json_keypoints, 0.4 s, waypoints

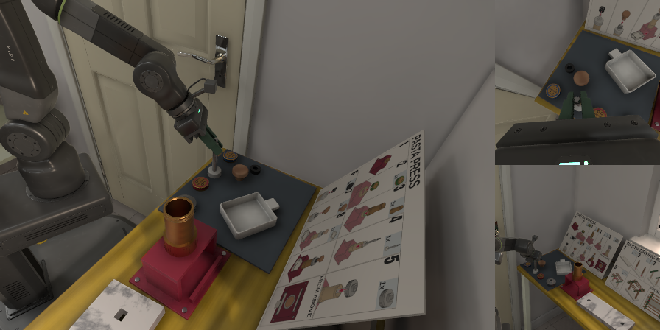R 411 -325 99, 50 -35 -79, -57 -82 0, 12. Base. Camera 88 -800 515, 53 57 -63, 79 -61 11
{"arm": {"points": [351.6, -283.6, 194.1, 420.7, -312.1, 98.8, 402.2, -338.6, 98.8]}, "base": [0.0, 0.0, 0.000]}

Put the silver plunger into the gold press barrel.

{"arm": {"points": [333.6, -301.2, 270.2, 396.7, -338.5, 174.6, 384.2, -354.1, 174.6]}, "base": [0.0, -0.2, 0.000]}
